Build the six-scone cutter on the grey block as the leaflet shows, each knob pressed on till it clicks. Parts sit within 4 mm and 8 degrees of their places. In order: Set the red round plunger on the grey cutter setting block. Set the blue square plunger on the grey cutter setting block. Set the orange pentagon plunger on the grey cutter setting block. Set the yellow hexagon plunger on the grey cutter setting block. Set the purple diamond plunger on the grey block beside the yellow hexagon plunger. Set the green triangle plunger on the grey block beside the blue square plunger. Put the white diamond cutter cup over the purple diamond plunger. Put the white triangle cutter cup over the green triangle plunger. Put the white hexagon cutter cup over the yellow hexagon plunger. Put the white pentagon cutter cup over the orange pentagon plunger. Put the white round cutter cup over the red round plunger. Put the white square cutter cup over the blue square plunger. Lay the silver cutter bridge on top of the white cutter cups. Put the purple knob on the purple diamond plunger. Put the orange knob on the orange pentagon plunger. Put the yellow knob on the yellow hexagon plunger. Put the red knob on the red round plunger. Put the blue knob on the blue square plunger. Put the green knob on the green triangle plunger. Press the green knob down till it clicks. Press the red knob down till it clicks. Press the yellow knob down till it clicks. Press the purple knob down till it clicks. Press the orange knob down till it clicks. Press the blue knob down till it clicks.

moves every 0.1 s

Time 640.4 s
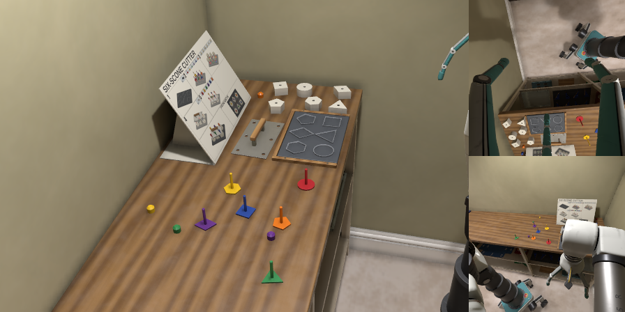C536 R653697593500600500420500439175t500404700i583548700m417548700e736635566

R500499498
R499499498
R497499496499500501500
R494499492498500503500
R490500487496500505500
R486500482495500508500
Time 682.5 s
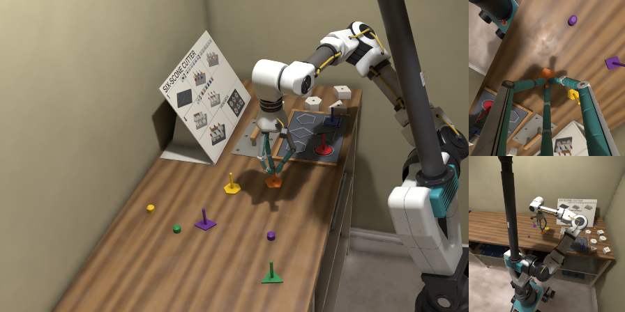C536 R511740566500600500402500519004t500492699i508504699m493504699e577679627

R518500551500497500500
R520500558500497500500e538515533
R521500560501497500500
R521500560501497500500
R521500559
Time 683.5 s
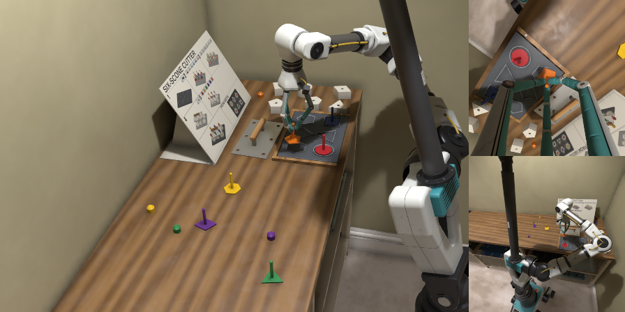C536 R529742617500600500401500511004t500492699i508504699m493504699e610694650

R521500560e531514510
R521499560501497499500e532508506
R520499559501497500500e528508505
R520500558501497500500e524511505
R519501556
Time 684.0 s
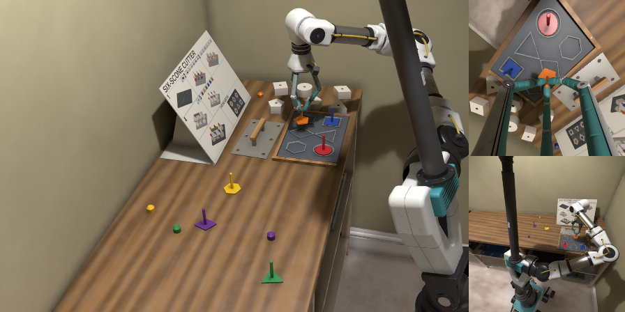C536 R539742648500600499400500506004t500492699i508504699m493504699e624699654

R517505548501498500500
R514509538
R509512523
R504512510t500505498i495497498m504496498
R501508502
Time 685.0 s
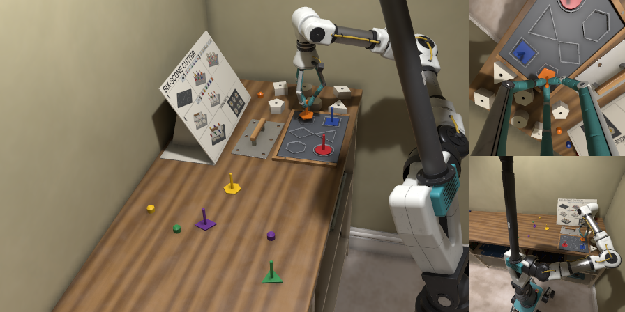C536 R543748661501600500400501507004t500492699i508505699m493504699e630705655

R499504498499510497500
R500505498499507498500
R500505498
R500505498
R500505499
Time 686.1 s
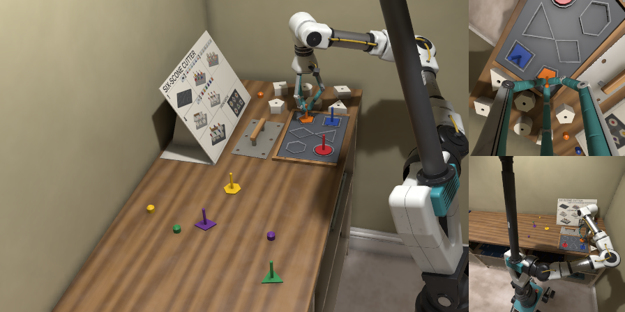C536 R543752661503600499401503515004t500492699i508505699m493504699e628706656

Rt500499500i501500500m499500500
Rt500499500i501501500m499501500
Rt500498500i502501500m498501500
Rt500498500i502502500m498501500
Rt500494500i505503500m495503500
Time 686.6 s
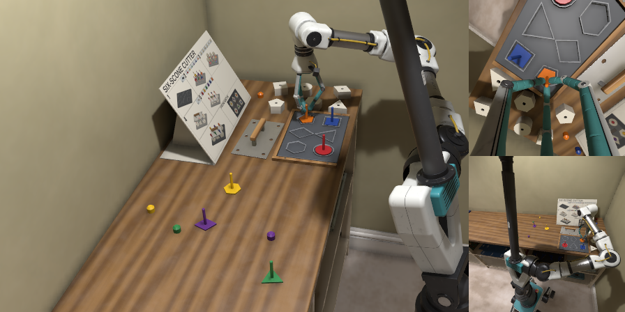C536 R543752661503600499401503515010t500489700i510506700m491505699e628706656

Rt500493500i505503500m494503500
Rm495503500
hold
R501497498
R500488498
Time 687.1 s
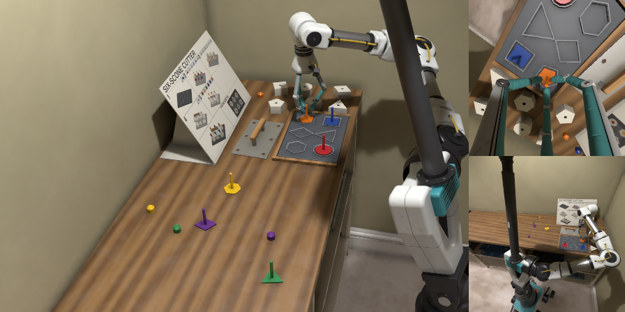C536 R543752661503600499401503515023t500482700i515509700m485509699e628706656

R498478496e494490497
R489472485e486480494
R480472471e482474491
R470481459e472474490
R465489452501500501500e468480491
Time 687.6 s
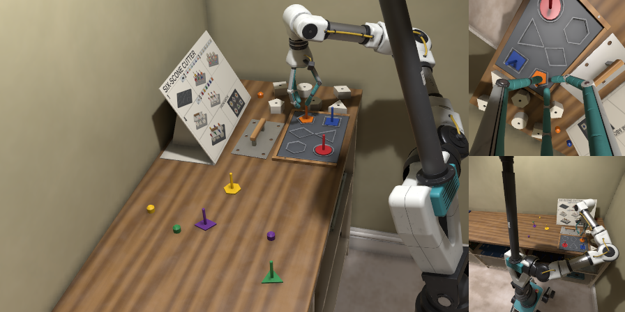C536 R537743653503600499401503515023t500482700i515509700m484509699e622697653

R463495448e466485491
R463498448e465487490
R463498449
R463497448
R463497448500500501500
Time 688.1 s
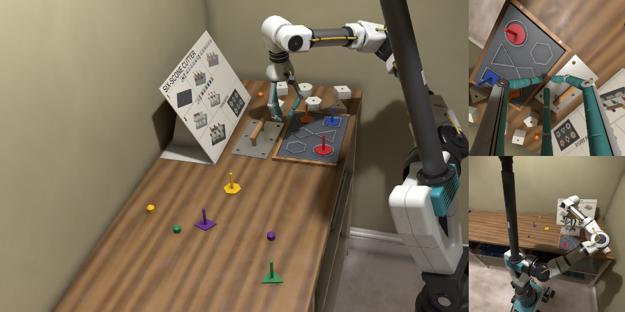C536 R520741631503600500401503516023t500482700i515509700m484509699e606690647

R463498448e462489482
R464498449
R464498449500500501500
R463497449
R463498448500500502500e458493473
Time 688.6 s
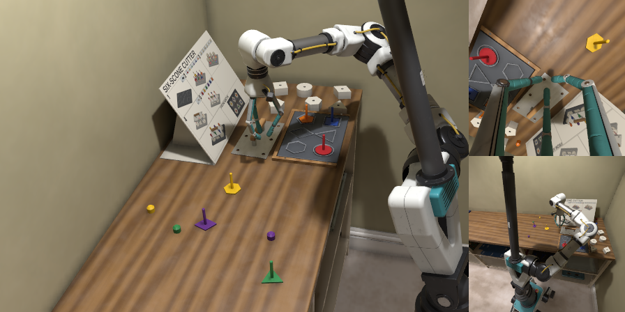C536 R503741608502600500401502516023t500482700i515509700m484509699e587685637

R463498448e460494471
R464498448e461494468
R464498450e460497466
R466500452500500501500e461500466
R471504459e468504472
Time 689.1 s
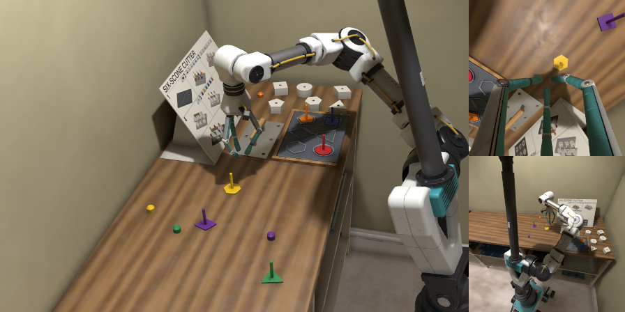C536 R487741587501600500401501516023t500482700i515509700m484509699e569682622

R478509467e475505478
R486512480
R494512491
R499508497
hold
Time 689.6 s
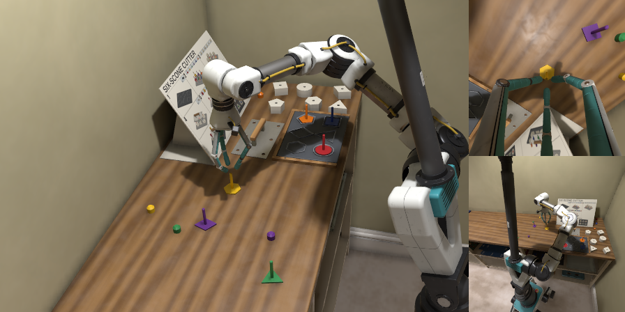C536 R480745577500600500401500516023t500482700i515509700m484509699e562683616

hold
hold
R501505499
R501512499
R500519499
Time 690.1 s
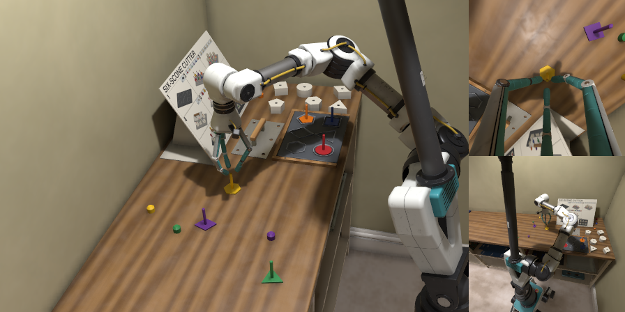C536 R480748577500600500401500516023t500482700i515509700m484509699e562684617

R500521499
R500518498
R501512498
R501506498
hold
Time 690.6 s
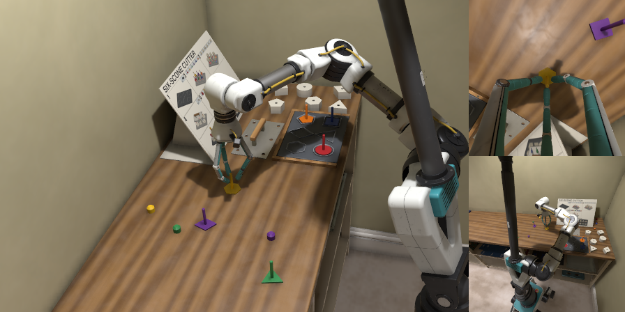C536 R480755577500600500401500516023t500482700i515509700m484509699e561688619

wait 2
Rt500503500i497498500m502499500
Rt500505500i495497500m504498500
Rt500505500i495497500m504498500
Rt500505500i495497500m504498500
Rt500505500i495497500m504498500
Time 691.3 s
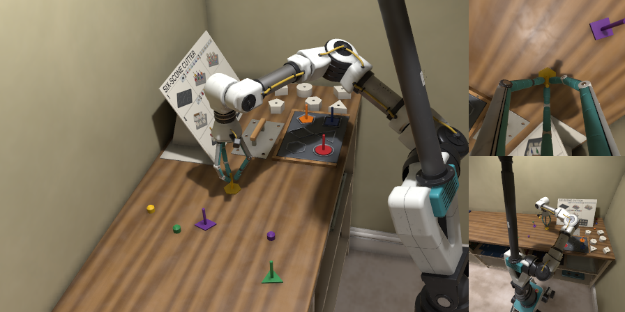C536 R480755577500600500401500516012t500488700i510506700m489507699e561688619

Rt500505500i495497500m504498500
Rt500505500i495497500m504498500
Rt500501500i499499499m500499500
Rt500505498i493496497m505497498
Rm506496497
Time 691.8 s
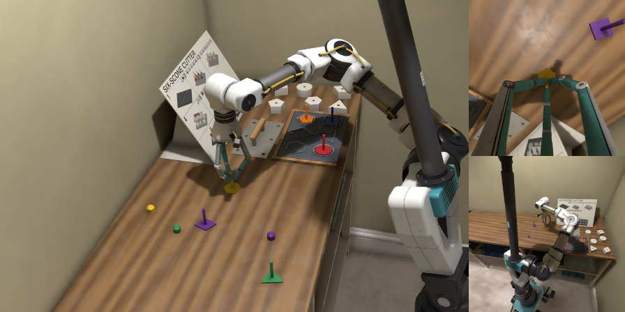C536 R480755577500600500401500516005t500492700i506504700m491505700e561688619

R501498499t500506498i493495497
R503488501
R507478505500498500500e507492501
R520474516500494501500e519489513
R535476528500491500500
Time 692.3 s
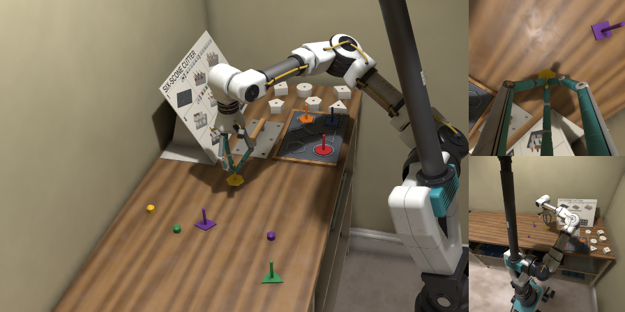C536 R484748580500600500401500511004t500492700i506504700m491505699e565685621

R546484538500489500500
R550490542500488500500
R551494541500488500500e549507538
R551494541501488499500e550506533
R550495541501488499500
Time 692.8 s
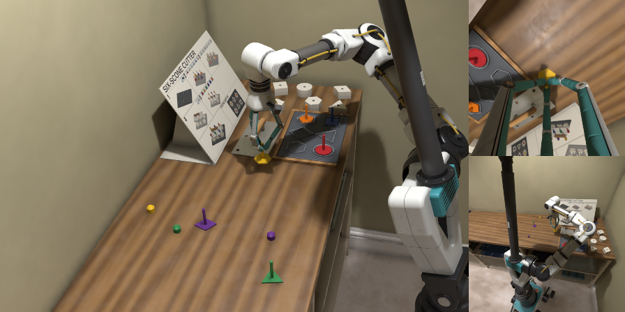C536 R506745600499600500400499493004t500492700i506504700m491505699e586686638

R549495541501488499500
R549495540500488499500
R548496539500489499500e548516522
R542501534500491499500e544516518
R534505527501494499500
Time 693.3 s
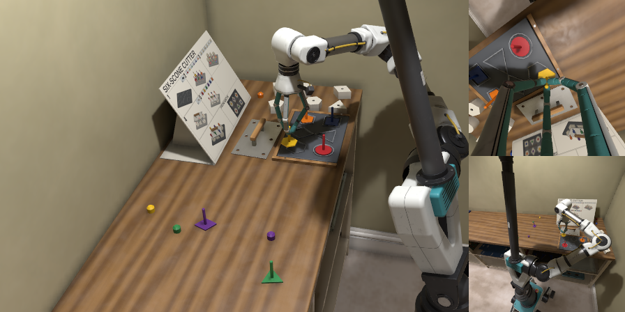C536 R527744618499600500403499476004t500492700i506504700m491505699e609692649

R521510516
R510512507
hold
R500503499
hold
R500499498
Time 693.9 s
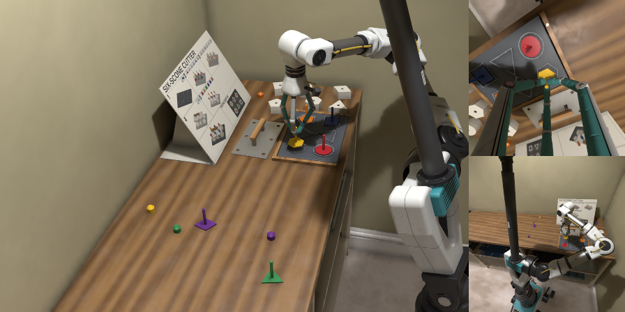C536 R531748621500600500403500475004t500492700i506504700m491505699e615696651

hold
R500499498499499500500
R500501498498497498500
R499503498496495497500
R499504498496495497500
R499504498
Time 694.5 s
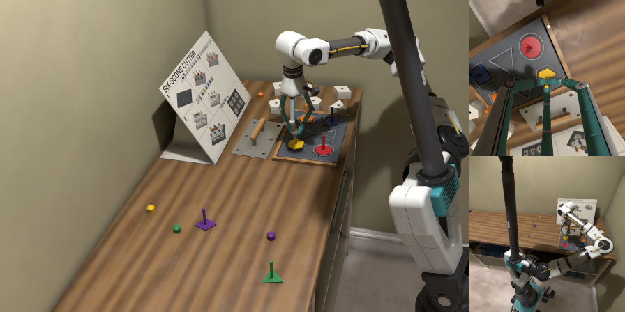C536 R531749621503600496405502470004t500492700i506504700m491505699e613697652

R500504498499499499500
R500505498i494497498m507497498
R500505498
R501504499
R501502499
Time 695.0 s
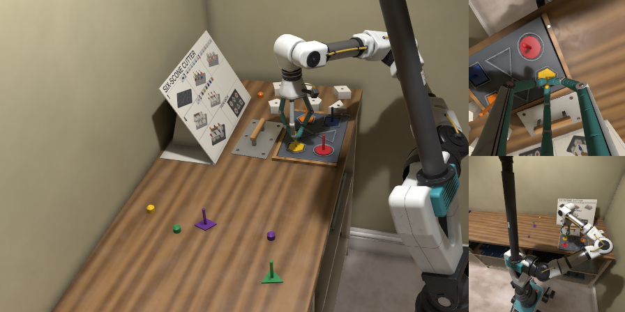C536 R531752620504600495405502469004t500492700i506504700m492506700e613698652

hold
hold
Rt500504499i495497498m504497498
Rt500501500i498499500m501499500
Rt500499500i501500500m499500500
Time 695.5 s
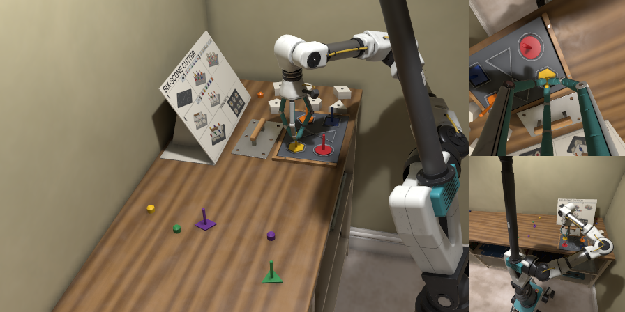C536 R531752620504600496405502469005t500492700i507504700m492505699e613698652

Rt500499500i501501500m499501500
Rt500498500i501501500m498501500
Rt500498500i502502500m498502500
Rt500495499i506503499m495503500
Rt500492499i508504499m494503500
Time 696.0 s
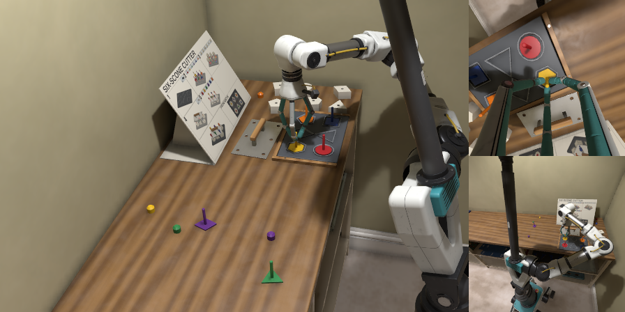C536 R531752620504600495405502469013t500488700i510507700m489508700e613698652

Rt500494500m496502500
Ri503501500
R500497498
R500487499
R498476497
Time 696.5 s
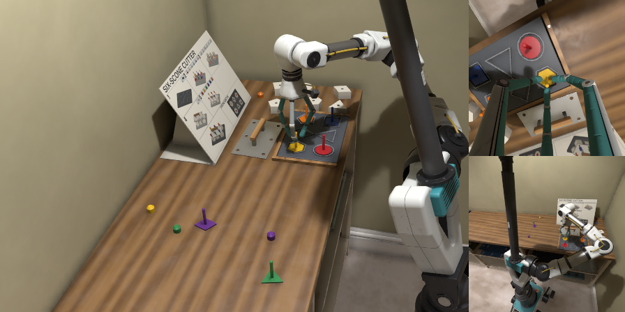C536 R531751620504600495405502469024t500482700i516509700m485509700e613698652

R489467488e485484491
R479466476e473477485
R468475463501500501500e462477481
R463486454e457481479
R460495450501500501500
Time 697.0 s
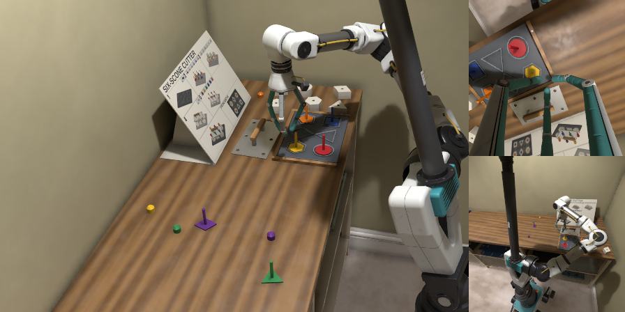C536 R521740610503600496405502469024t500482700i516509700m485509700e601688645

R459498449
R459500449501500501500
R459500450e454493471
R460499450e456493468
R460499449501500502500e457492464
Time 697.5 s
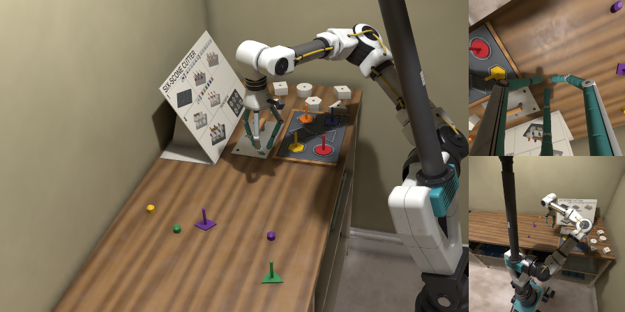C536 R502740587503600498405502469024t500482700i516509700m485509700e579683632

R460500449e458496463
R460500449e457499460
R460499450e458501457
R460500450501500501500e460502453
R459500450e462505450
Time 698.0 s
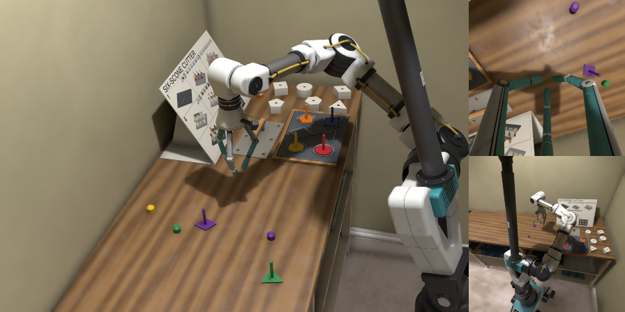C536 R483740565502600499405502469024t500482700i516509700m485509700e560682612

R460500449501500502500e464507448
R461500450e465508444
R463501452e469510442
R467505459e475512447
R474510467
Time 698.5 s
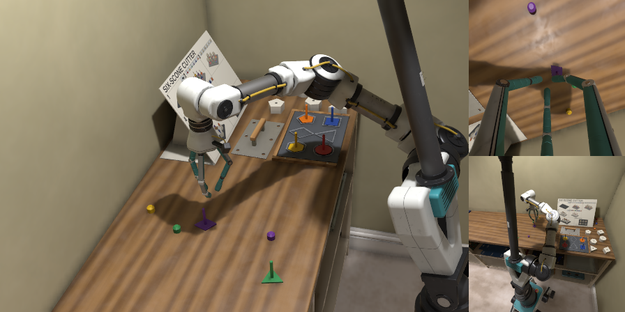C536 R466741544501600499405501469024t500482700i516509700m485510700e545684586

R485513480
R493513491
R500508498
hold
R501500500501500501500
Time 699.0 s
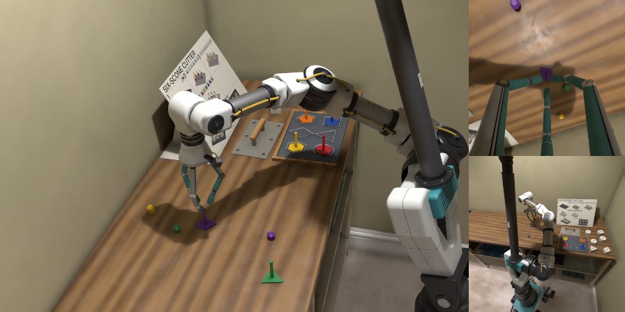C536 R462746539501600499405500469024t500482700i516509700m485509700e542688581

hold
hold
hold
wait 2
R502500500
hold
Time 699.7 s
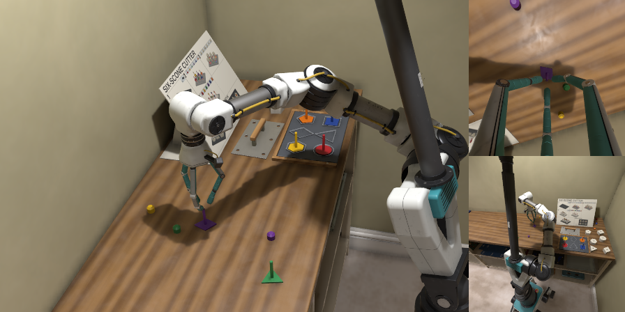C536 R462746539500600500405500469024t500482700i516509700m485509700e542688581

hold
hold
hold
R500505500
R500512500499500500500
R500518500
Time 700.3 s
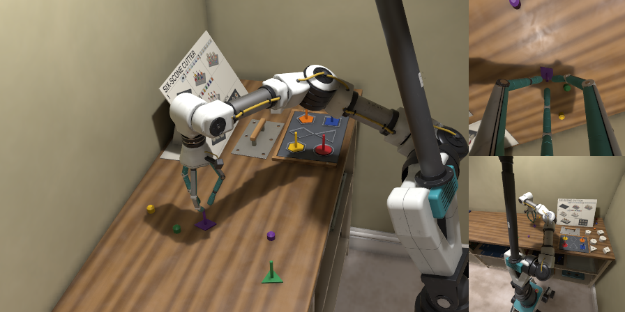C536 R462748539500600500405500469024t500482700i516509700m485509700e542689583

R500520500
R501517499
R501512499
R501506499
hold
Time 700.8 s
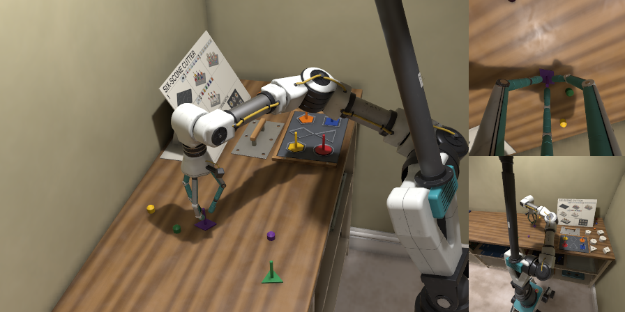C536 R461755539500600499405500469024t500482700i516509700m485509700e541692586

hold
hold
Rt500504500i497499500m502498500
Rt500506500i495498500m504497500
Rt500506500i495497500m504497500
Rt500506500i495497500m505497500
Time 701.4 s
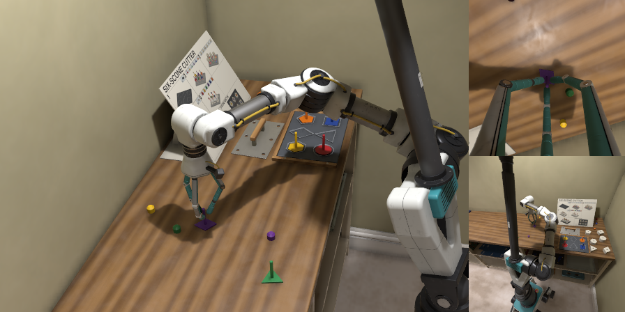C536 R461755539500600499405500469014t500488700i512507700m488507700e541692586

Rt500506500i495497500m505497500
Rt500506500i495497500m505497500
Rt500506500i495497500m505497500
Rt500504498i496497498m504497498
R501498500t500505498i494496497m506496497
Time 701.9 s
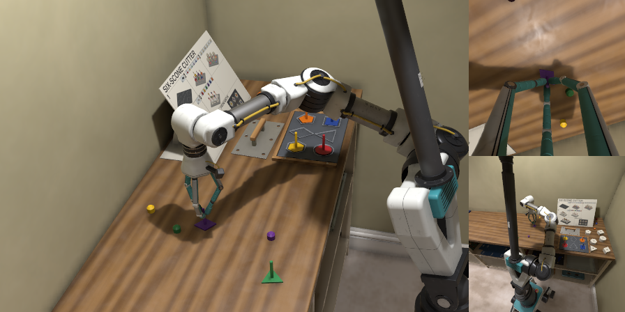C536 R461755539500600499405500469005t500493700i508505700m492505700e541692586

R502488501e501495496
R504476506t500504498
R510469522500502500500m505497498
R516470540500503500500
R521478555500505500500e523488543
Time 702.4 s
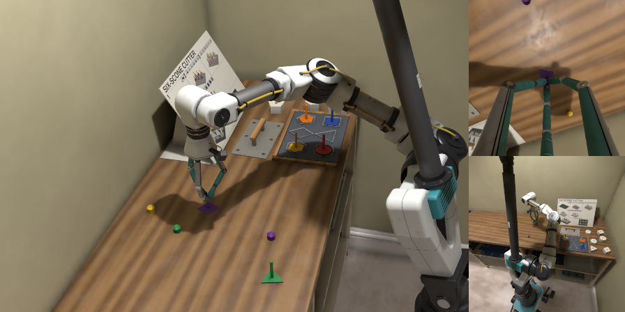C536 R465745549500600499404500472004t500493699i508504700m492505700e545687590

R525487560500505500500
R527494561500505499500i494498498
R528499561500504499500e528501549
R528500561501504499500e530502546
R531498559501504500500e534500544
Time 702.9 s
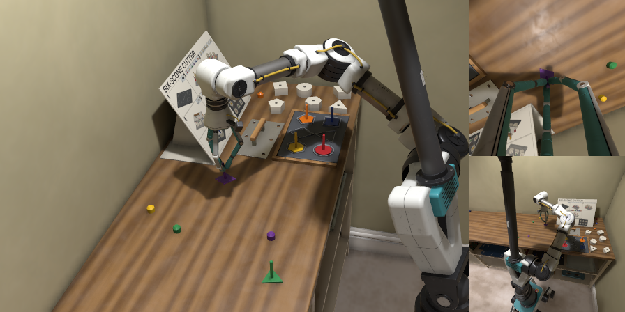C536 R477743577500600499402500478004t500493699i508504700m492505700e559684613

R533498557501504500500e536504543
R534499557500505499500t500503499i493499497m506497497e536505540
R537498555500505499500e539505538
R540497553500504500500e542506537
R542498551500504500500e543508535
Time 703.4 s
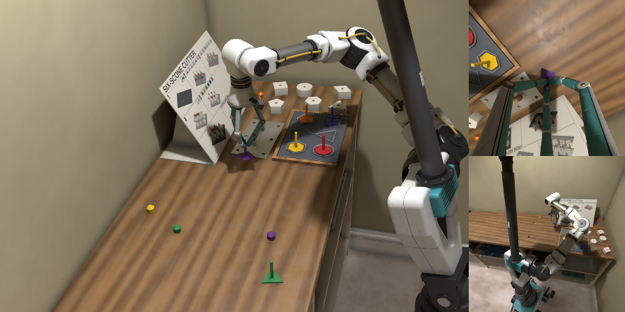C536 R493743603499600499401499485004t500494699i507505699m491504699e577685632

R544498549500504499500e544510532
R547499547501505499500i495497498m507498498e547509529
R549498545501505499500e549509526
R552497542501504500500e552512525
R553498540500504500500e552513522
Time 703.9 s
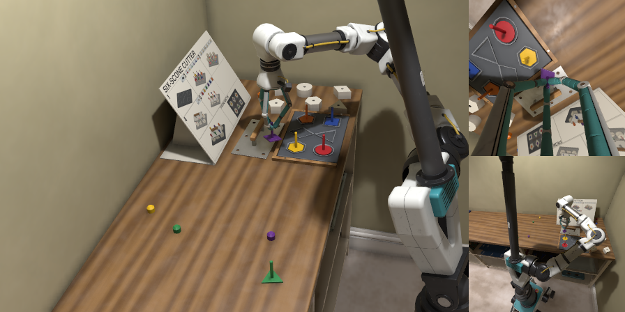C536 R515743624499600499400499492004t500494699i508505699m491505699e600689645

R553499540500504499500e552515519
R552499538500504499500e550517516
R545503533500503499500e543516512
R536508526e534518510
R523511515501501499500e521515507
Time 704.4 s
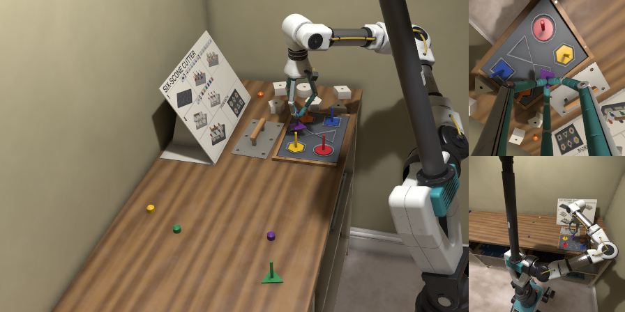C536 R535745640500600499400500497004t500494699i508505699m491505699e622696652

R511512507e511510504
R503508501e503505502
hold
hold
Ri494498498m508498497
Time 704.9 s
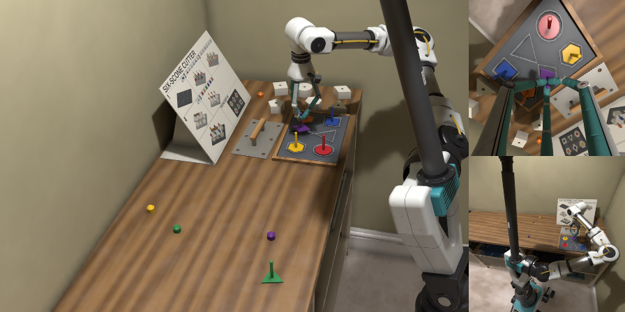C536 R537748641500600500400500497004t500494699i508505699m491505699e625698653

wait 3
R500498498
hold
hold
R500501497500495500500
R500503497500490499500
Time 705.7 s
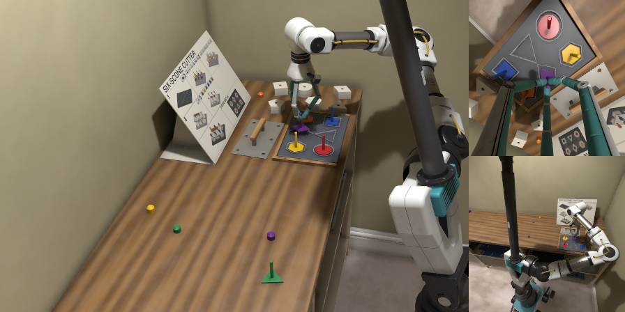C536 R537748641500600500400500496004t500494699i508505699m492505699e625698653

R500505497500490499500
R500505497500493499500
R501505497
R501505498
R500505499
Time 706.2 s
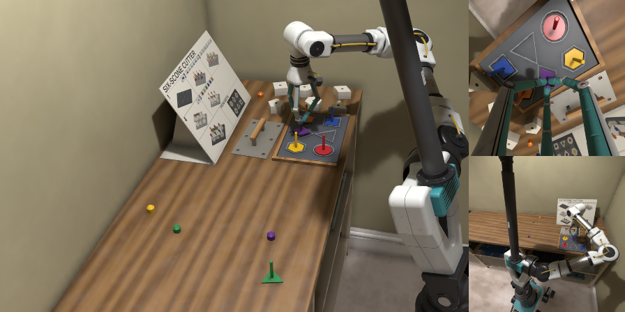C536 R537751641502600500401502486004t500494699i508505699m492505699e624699654

R500504499
hold
hold
hold
Rt500501500i495499499m506498499
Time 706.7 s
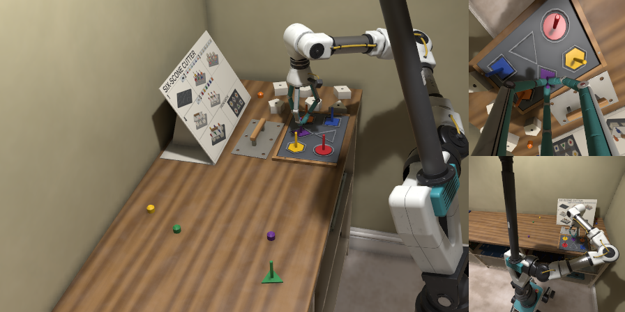C536 R537752641502600500401502486004t500494699i508505699m492505699e624700654

Ri498500500m502499500
Rt500499500i501500500m499500500
Rt500499500i501501500m499501500
Rt500498499i502501499m498501499
Rt500497500m498502500
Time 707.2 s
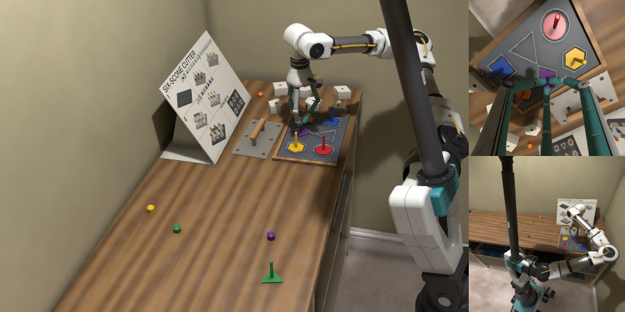C536 R537752641502600500401502486008t500491699i510506699m490506699e624700654

Rt500493500i505503500m495503500
Rt500492500i505503500m495503500
Rt500494500
Ri502501500
R500497498
